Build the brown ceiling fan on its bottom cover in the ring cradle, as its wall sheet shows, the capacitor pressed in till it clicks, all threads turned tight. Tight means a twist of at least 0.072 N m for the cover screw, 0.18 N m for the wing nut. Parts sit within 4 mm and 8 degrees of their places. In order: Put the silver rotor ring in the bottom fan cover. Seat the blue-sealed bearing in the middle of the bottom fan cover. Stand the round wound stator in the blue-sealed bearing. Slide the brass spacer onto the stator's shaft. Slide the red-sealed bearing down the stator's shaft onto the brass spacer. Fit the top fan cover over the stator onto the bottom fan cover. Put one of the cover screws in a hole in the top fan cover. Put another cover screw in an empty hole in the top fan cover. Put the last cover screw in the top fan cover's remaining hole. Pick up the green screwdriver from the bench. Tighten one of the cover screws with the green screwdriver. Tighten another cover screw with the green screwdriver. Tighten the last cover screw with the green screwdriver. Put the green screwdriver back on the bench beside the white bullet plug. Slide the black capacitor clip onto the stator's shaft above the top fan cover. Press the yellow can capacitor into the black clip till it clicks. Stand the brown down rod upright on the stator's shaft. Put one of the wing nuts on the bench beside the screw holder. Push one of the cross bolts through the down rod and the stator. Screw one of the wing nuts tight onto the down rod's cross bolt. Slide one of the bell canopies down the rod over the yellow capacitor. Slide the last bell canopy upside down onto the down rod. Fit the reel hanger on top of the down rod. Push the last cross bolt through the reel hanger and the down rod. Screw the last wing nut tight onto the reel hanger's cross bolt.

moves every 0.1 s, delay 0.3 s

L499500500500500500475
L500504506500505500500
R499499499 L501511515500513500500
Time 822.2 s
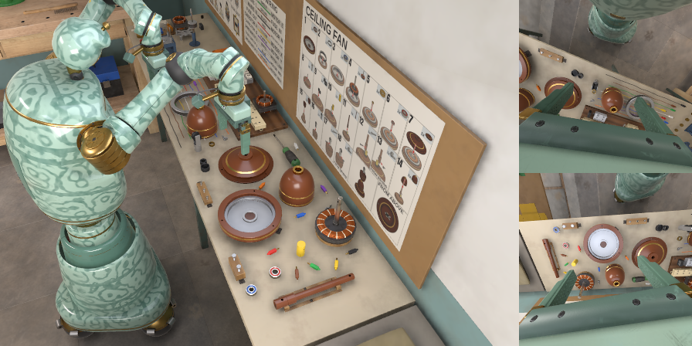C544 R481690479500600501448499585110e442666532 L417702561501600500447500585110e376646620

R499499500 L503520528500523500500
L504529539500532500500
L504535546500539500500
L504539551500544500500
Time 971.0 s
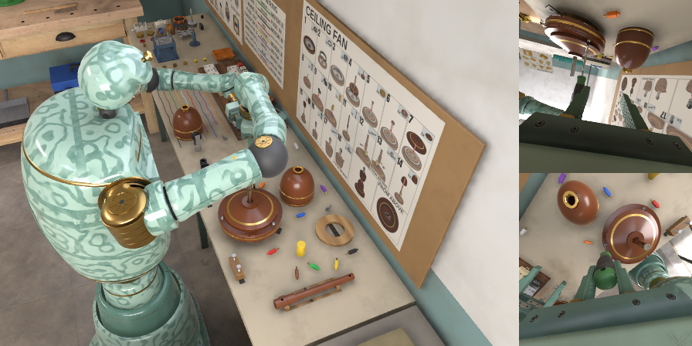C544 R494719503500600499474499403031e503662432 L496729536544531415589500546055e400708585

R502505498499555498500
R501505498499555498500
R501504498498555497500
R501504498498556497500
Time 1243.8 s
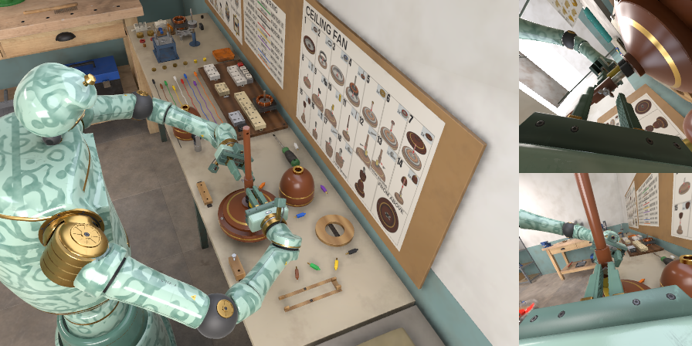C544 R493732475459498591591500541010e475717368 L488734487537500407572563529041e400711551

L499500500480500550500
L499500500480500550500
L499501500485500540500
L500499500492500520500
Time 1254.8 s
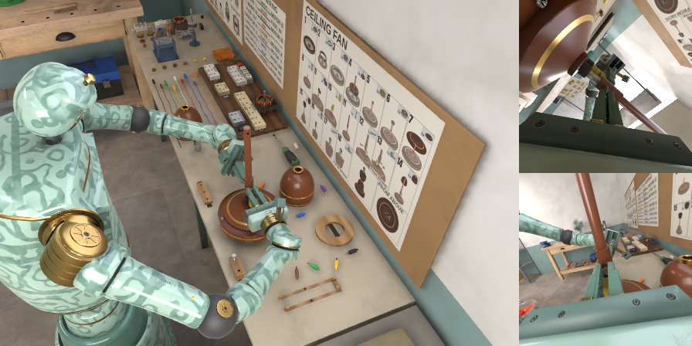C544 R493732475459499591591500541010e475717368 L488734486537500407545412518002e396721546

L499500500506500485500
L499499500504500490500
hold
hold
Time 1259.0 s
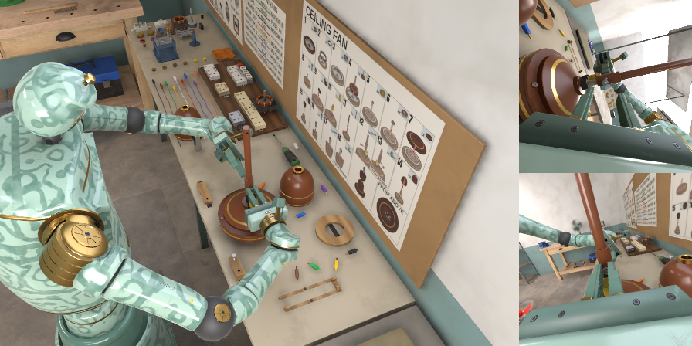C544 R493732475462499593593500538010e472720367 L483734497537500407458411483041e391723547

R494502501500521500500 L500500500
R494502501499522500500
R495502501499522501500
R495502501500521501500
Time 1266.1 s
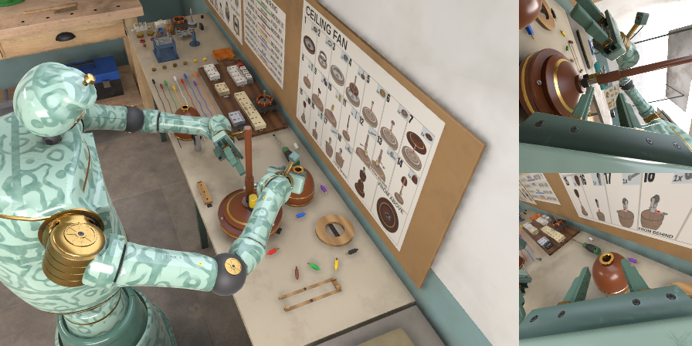C544 R527738499533550580592500461056e479709390 L482734499537500407458411483041e391723547

hold
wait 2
R503504506
R507509513
R508511517
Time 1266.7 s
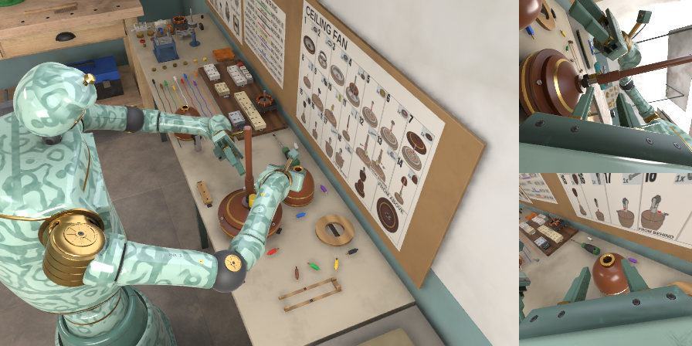C544 R527738500534550580592500461056e479708390 L482734499537500407458411483041e391723547

R508511516
R506509513
R504507510
R503505508
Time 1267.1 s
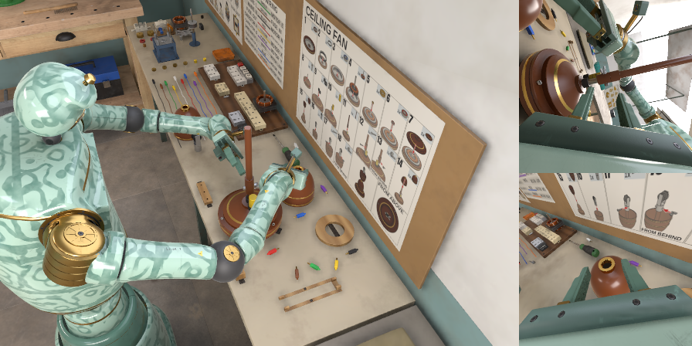C544 R530742506534550580592500461056e477708399 L482734499537500407458411483041e391723547

R503504507
hold
hold
hold
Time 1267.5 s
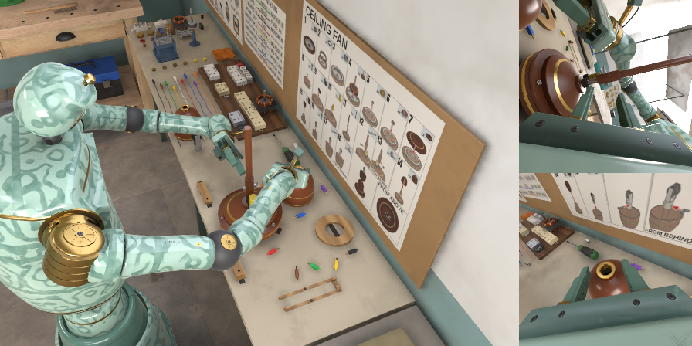C544 R531745509534550580592500461056e476708404 L482734499537500407458411483041e391723547

hold
R500499500500500499460
R500499500500500499460
R499500500500500500460
R499500500500500500490
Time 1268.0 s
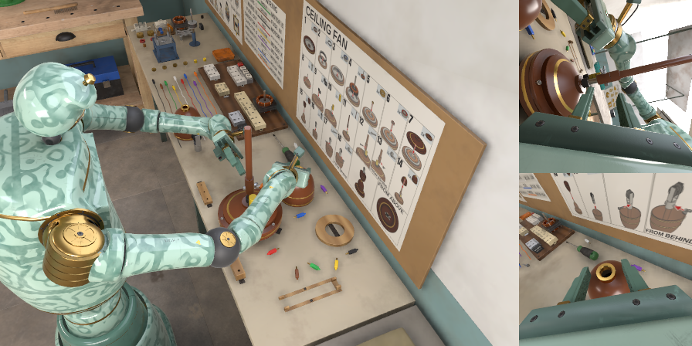C544 R532745510534550580592500461056e475708406 L482734499537500407458411483041e391723547

R499500500500500500490
R499500500500500500490
hold
hold
hold
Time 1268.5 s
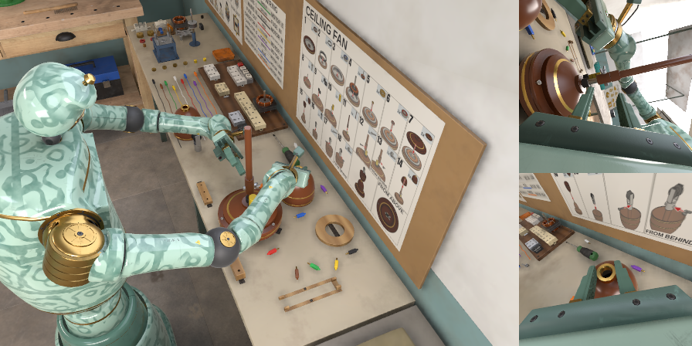C544 R532745510534550580592500461032e475708406 L482734499537500407458411483041e391723547

hold
R500489499 L496497509
R500476498 L492494519
R503463491500498500500 L488492528
R506459480500496500500 L486491530
R512462464500493500500 L488492528
R515467451499490500500 L491493522
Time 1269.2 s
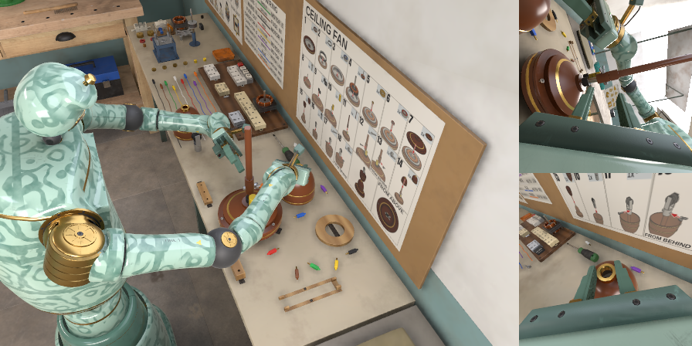C544 R532741510534550580592500461032e477706404 L481733503537500407458411483041e389722549

R514468444499488500500 L493494516
R509466444499486500500 L495495512
R499463447499484501500 L497497506
R490459450498482501500 L498499502
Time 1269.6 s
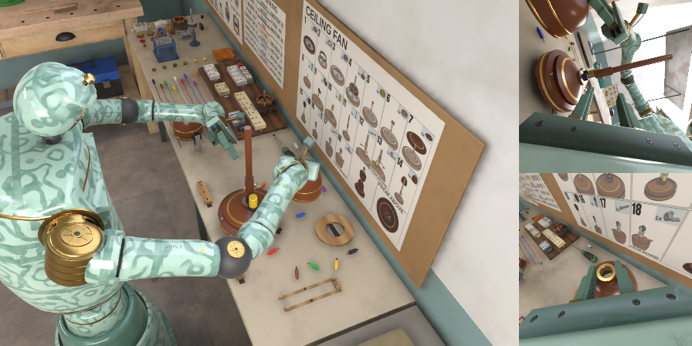C544 R536726496527551582595499469032e483699391 L476730514537500407458411483041e385718553

R480456454498481500500
R471454459499481500500
R464453464500480501500
R460453469501480501500
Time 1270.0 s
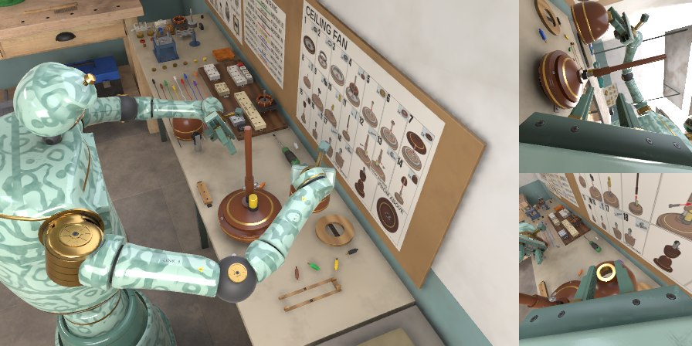C544 R536711474509553584599500489032e485692374 L475729518537500407458411483041e385717554

R454454477502480501500
R448455484502481500500
R443460495502483500500
R442465503501485501500
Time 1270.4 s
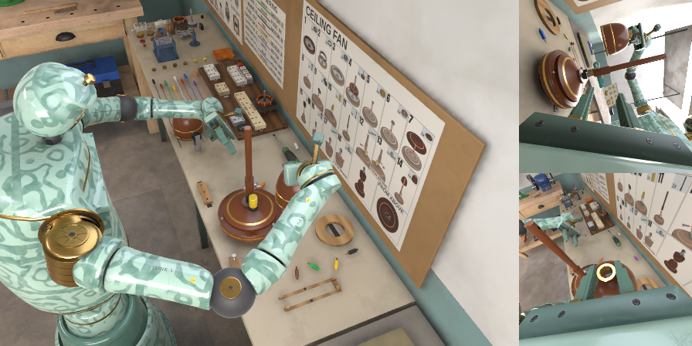C544 R522692459486553584599500516032e485684361 L475729518537500407458411483041e384717554

R445470509501487501500
R451475511501490501500
R461481510502492501500
R470486507501494501500
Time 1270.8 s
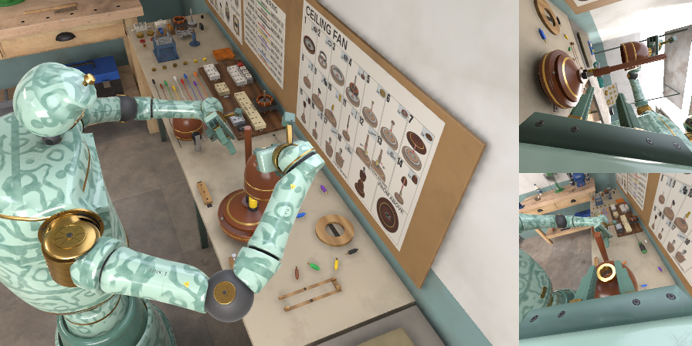C544 R500676457467551579592499539032e484678358 L475729518537500407458411483041e384717554

R479490505501496500500
R485492504501497500500
R492495502
hold
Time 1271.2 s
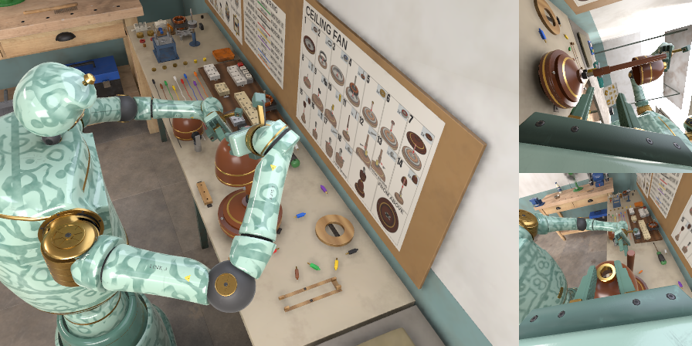C544 R483668461457550575587500549032e485676361 L475729518537500407458411483041e384717554

R499500500
hold
hold
hold
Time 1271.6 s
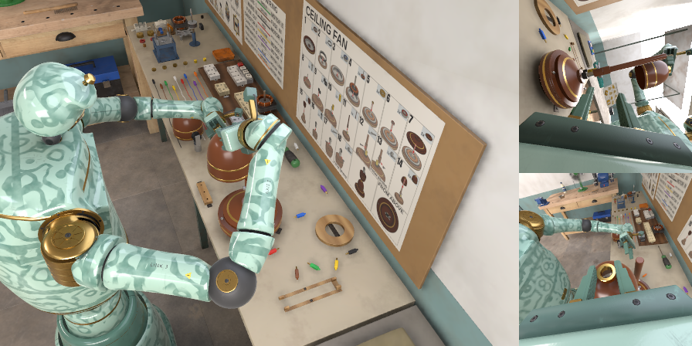C544 R480666462455550574586499552032e485675362 L475729518537500407458411483041e384717554

hold
R499488499
R499476500
R500462500
R501456503
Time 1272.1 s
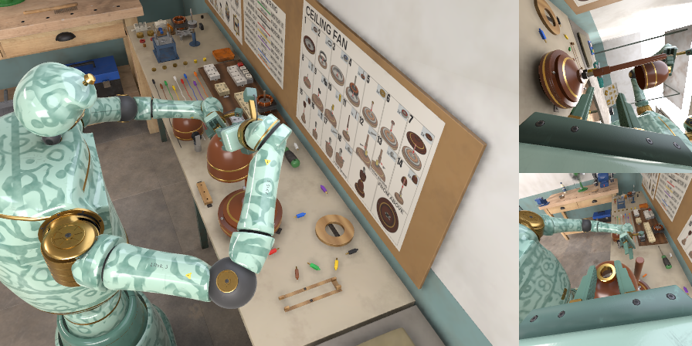C544 R479667462455550575586499552032e485676362 L475729518537500407458411483041e384717554

R509459517
R518471533500501500500
R524491543
R525511544500501499500
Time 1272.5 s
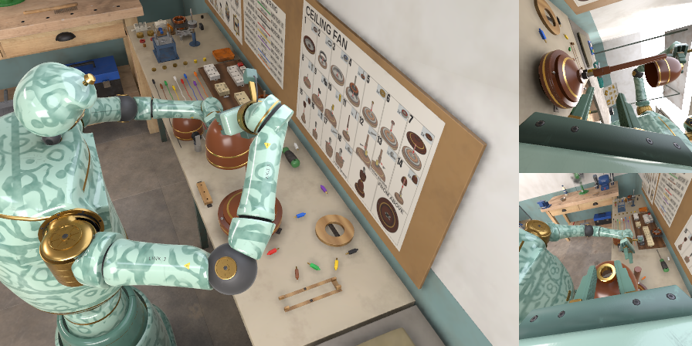C544 R480653462455550574586500552032e486667366 L475729518537500407458411483041e384717554

R517533528
R507547511
R502545500
R500535498
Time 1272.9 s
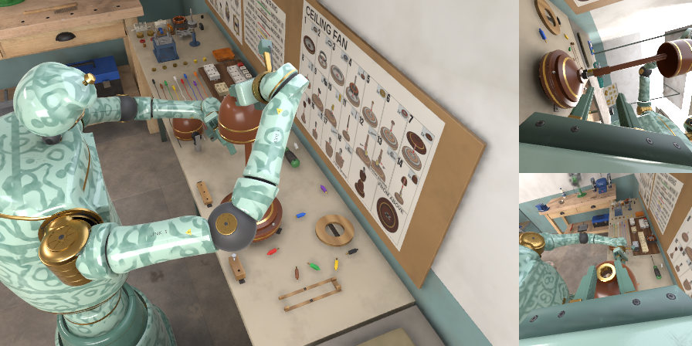C544 R489648478455550574585500552032e485660384 L475729518537500407458411483041e384717554

R499526500
R499519500
R499513499
R499509499
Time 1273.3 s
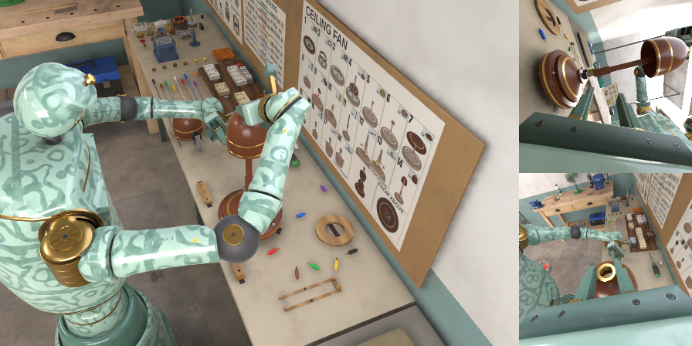C544 R491665480456550575586499551032e487670382 L475729517537500407458411483041e384717554

R499505500
R499502500
hold
hold
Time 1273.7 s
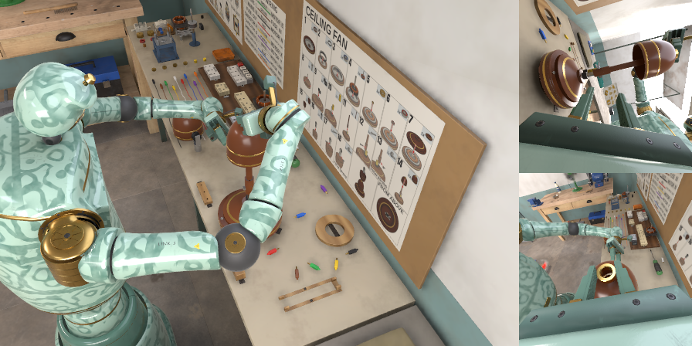C544 R491672481456550575586499551032e487674381 L475729518537500407458411483041e384717554

hold
R500500500
R500501500
R499502499
R499502499
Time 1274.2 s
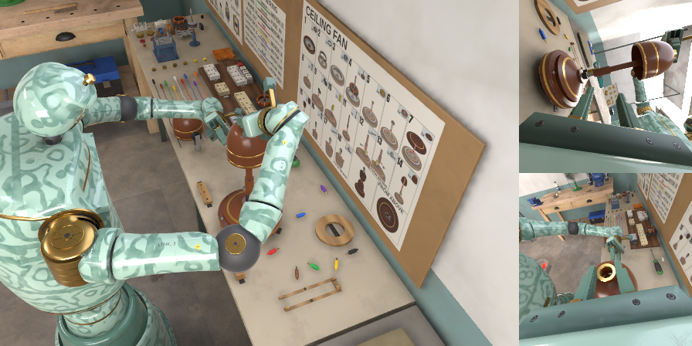C544 R491672481456550574586499551032e487675381 L475729518537500407458411483041e384717554

R499502499
R500502500
R500502500
R499502500
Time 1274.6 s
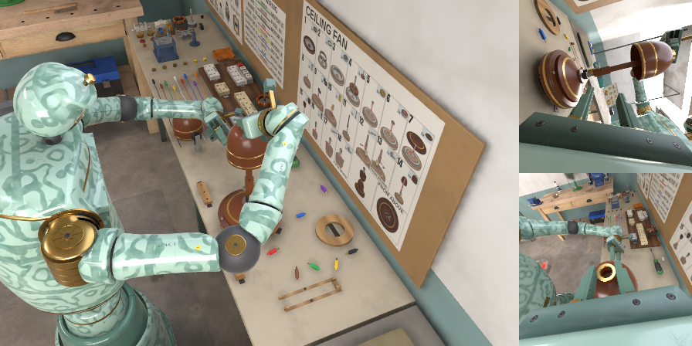C544 R491673481456550574586499551032e487675380 L475729518537500407458411483041e384717554

R499502499
R500502499
R500502500
R499502500
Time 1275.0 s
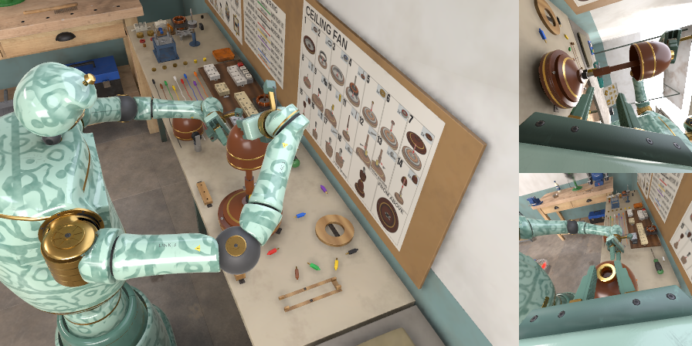C544 R491675481456550574586499551032e487676380 L475729518537500407458411483041e384717554

R499502500
R499502500
R499502500
R499502499
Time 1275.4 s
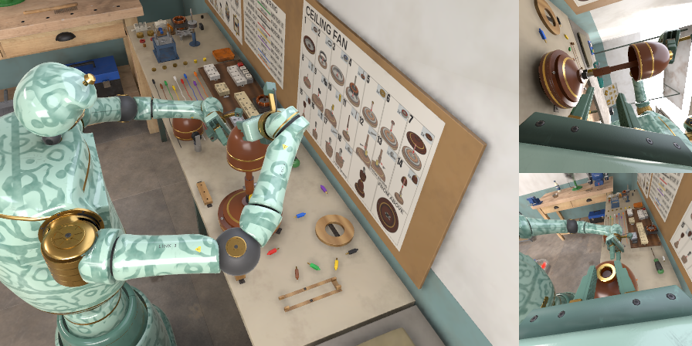C544 R491676481456550574586500551032e487677380 L475729518537500407458411483041e384717554

R500502499
R500502500
R499502500
R499503500
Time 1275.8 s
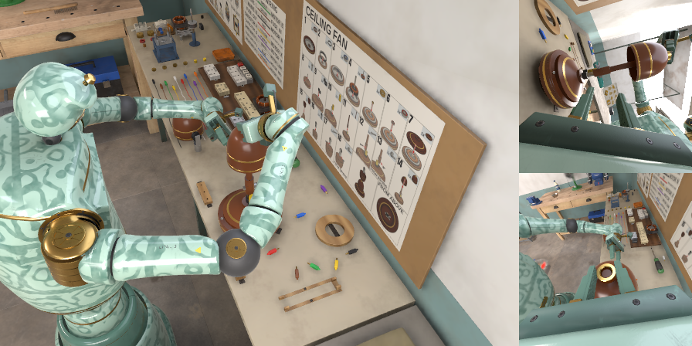C544 R491677481456550574586499551032e487677380 L475729518537500407458411483041e384717554

hold
R499502499
R499502499
R499502500
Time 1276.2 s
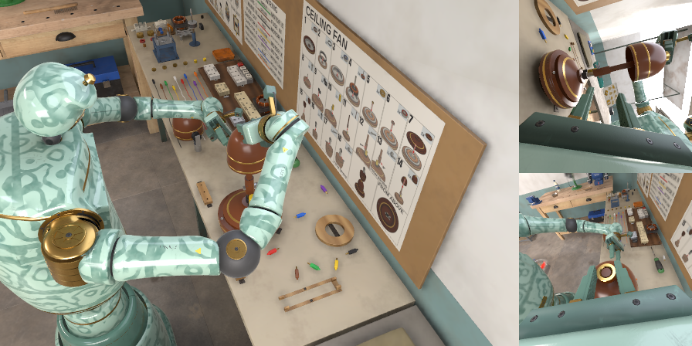C544 R491678481456550574586499551032e487678380 L475729518537500407458411483041e384717554

R500501500
hold
hold
hold
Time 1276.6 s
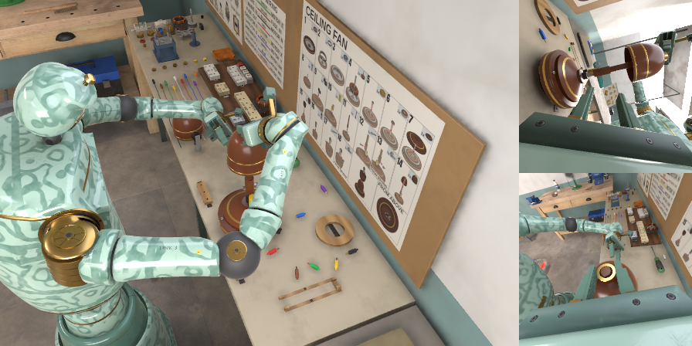C544 R491679481456550574586499551032e487679379 L475729518537500407458411483041e384717554

R499510500501500501500
R499522500
R499533499
R499538499500499500500
R499542500
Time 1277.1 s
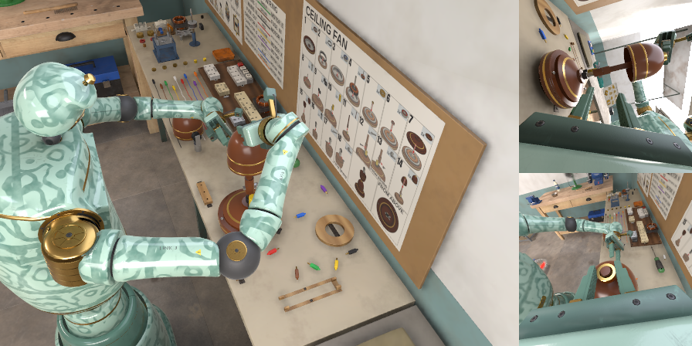C544 R491681481456550575586500551032e487680379 L475729518537500407458411483041e384717554

R499543500
R499542499
R499538499
R499530500
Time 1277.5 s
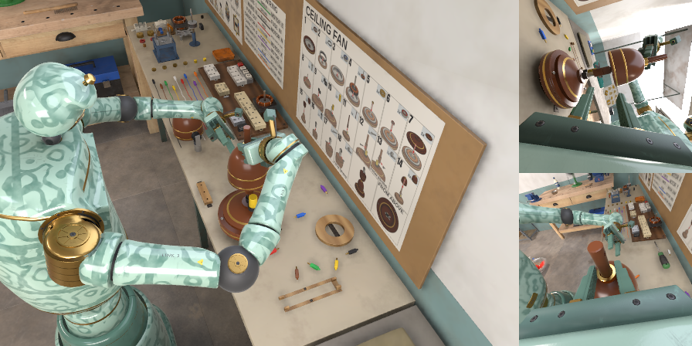C544 R491696481455549574586500552032e486689377 L475729518537500407458411483041e384717554

R499523500
R499517500
R499512500
R499507500
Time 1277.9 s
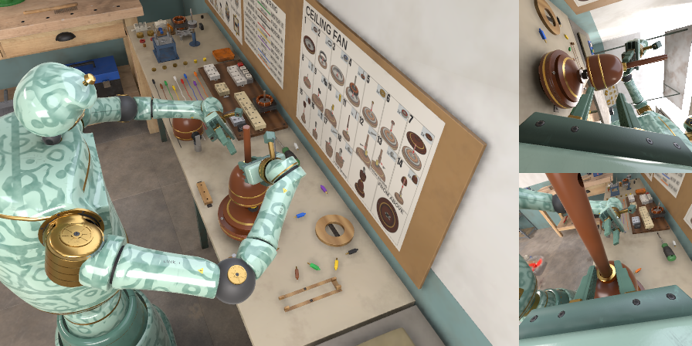C544 R491712481455549574586500552032e484697376 L475729518537500407458411483041e384717554

hold
hold
hold
hold
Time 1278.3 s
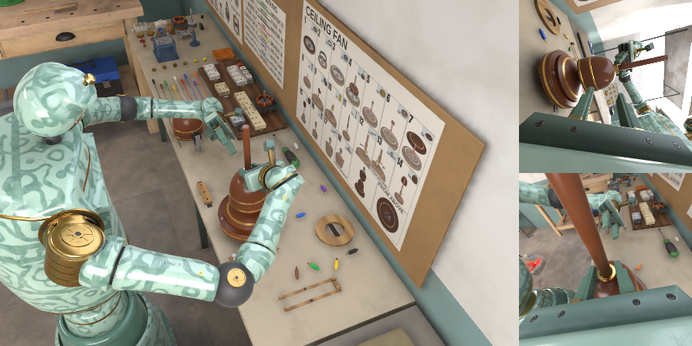C544 R491718481455550574586500552032e483700376 L475729518537500407458411483041e384717554

hold
R499498500
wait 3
R499500500
R500502500501500500500
R500504500
R500505500
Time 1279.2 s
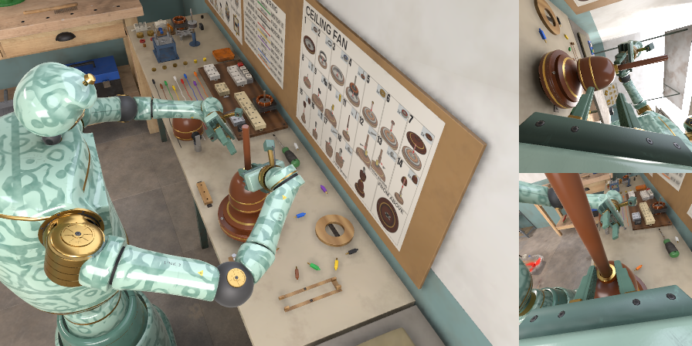C544 R490718481455550574586500552032e483699376 L475729518537500407458411483041e384717554

R499504500
R499504499
R499504499
R500505499
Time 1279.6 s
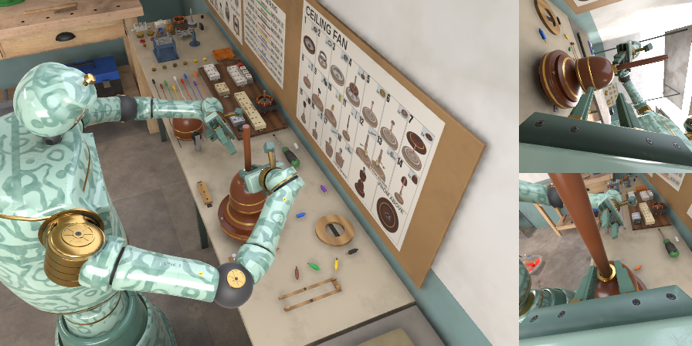C544 R491720481455549575586499552032e483701376 L475729518537500407458411483041e384717554

R500499500
hold
R499499501
hold
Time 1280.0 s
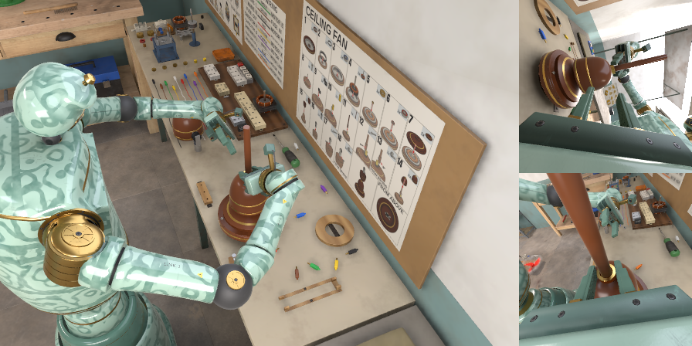C544 R491721481455549575586499552032e483701376 L475729518537500407458411483041e384717554

hold
hold
R499500500500500500516
hold
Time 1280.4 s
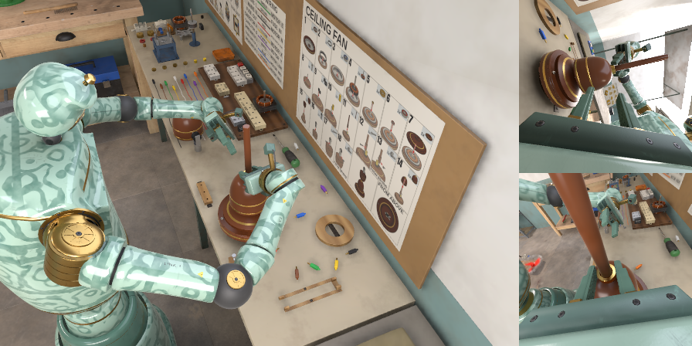C544 R491721481455549575586500552032e483701376 L475729518537500407458411483041e384717554

hold
hold
hold
hold
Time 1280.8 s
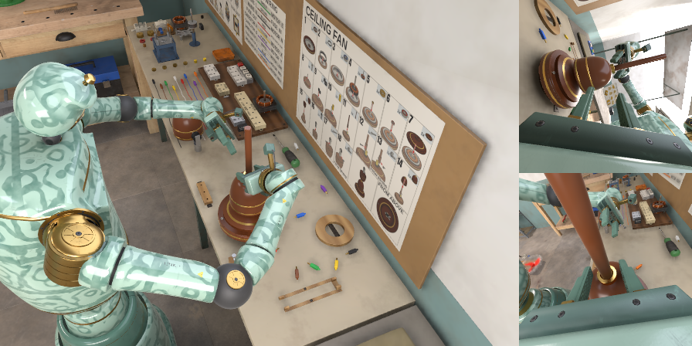C544 R491721481455549575586500552048e483701376 L475729518537500407458411483041e384717554

R505494491 L495501509502494497515
R510488483 L489503519505488493500
R511485480 L482504531508481488500
R510487482 L478505539510475485500
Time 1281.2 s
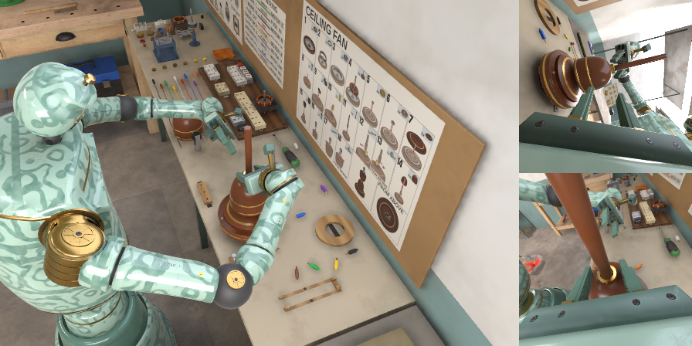C544 R491721481455549575586500552048e483701376 L475729518538500407458411483041e384717554

R509490485 L475507547512470484500
R507492488 L472508552515468484500
L471508554518468485500
R501498498 L470507555519468487500
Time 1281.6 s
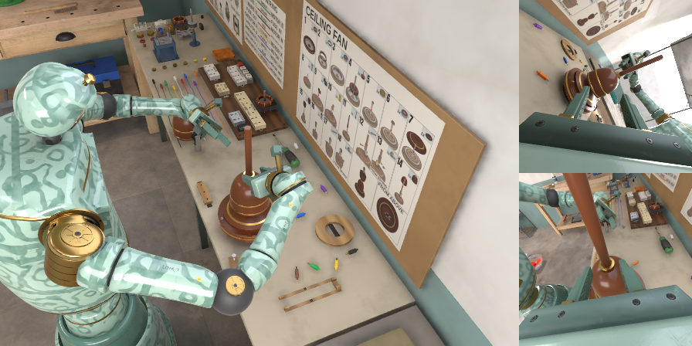C544 R495715473455549575586499552048e483698371 L467731532564502423452423458056e366717557

L470508555520467490500
L468508556521467492500
L467508557522467495500
L466508557523467497500
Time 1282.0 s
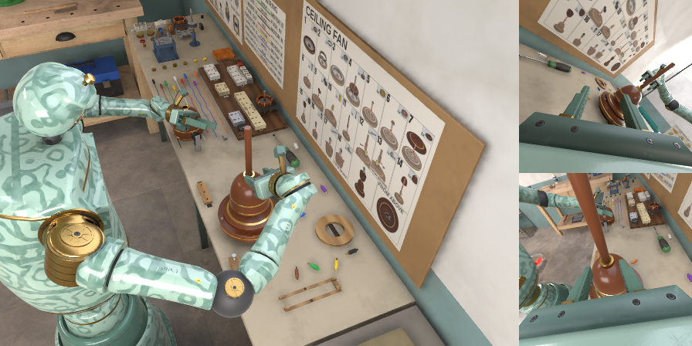C544 R497714470455549575586500552048e484697369 L455734554591502460467448422056e341715555

L467509553522469500500
L469510548519472501500
L475511538515477502500
L482512527510483502500
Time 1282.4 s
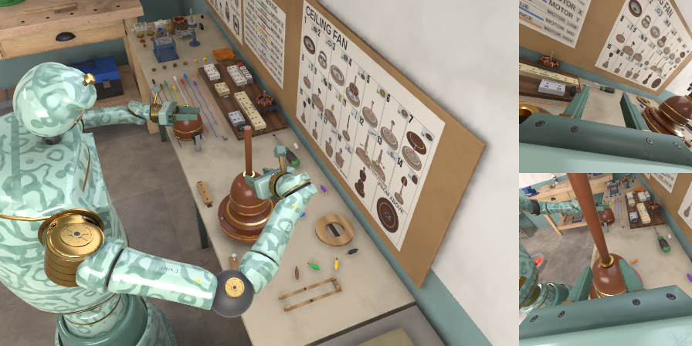C544 R497714470455549575586500552048e484697369 L440738580599502510510482402056e323724538

L489513516506489501500
L494513509503494500500
L497509504501497500500
hold
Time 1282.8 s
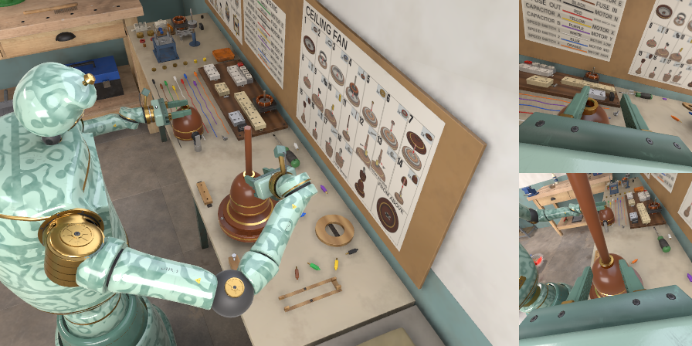C544 R497714471455549575586500552048e484697369 L432742591594501534534498406056e323730530

hold
hold
hold
hold
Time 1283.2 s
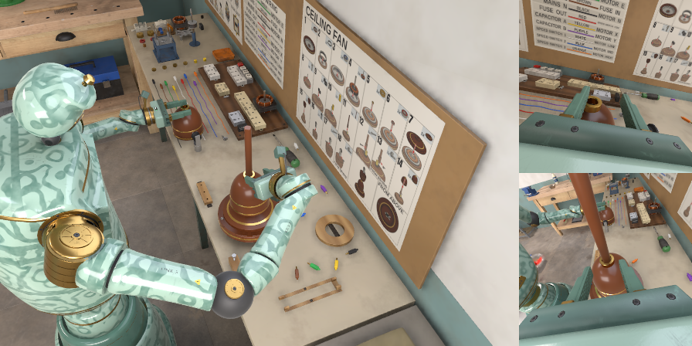C544 R497714470455549575586499552048e484697369 L432743592593499537537502407056e325734527

hold
hold
hold
R500500503
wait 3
L498505503
L497502504
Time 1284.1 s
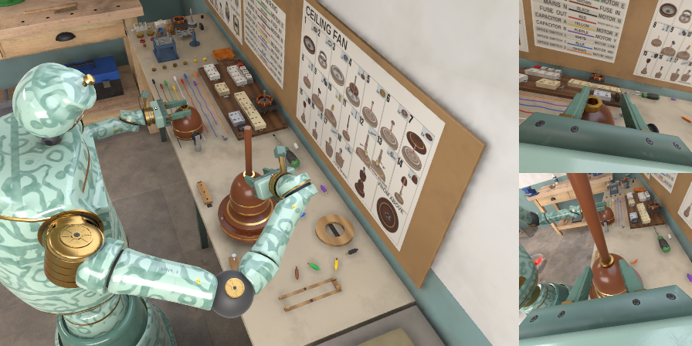C544 R497714470455549575586499552048e484697370 L432743592593499537537502407056e325734527

L496502507
L495502510497500500500
L495503511497500500500
L496503510
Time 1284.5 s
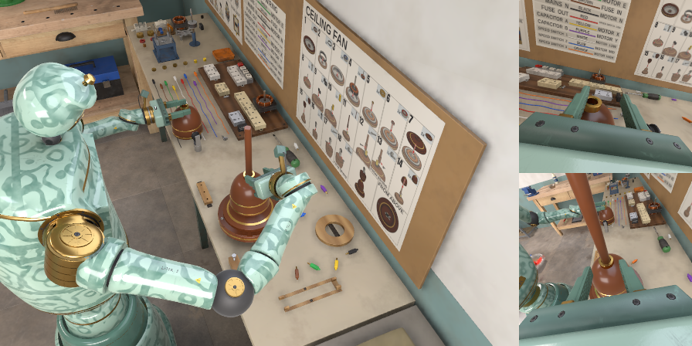C544 R497714471455549575586500552048e484697370 L431743594593500537537501407056e324733528

L498504506498499500500
hold
hold
hold
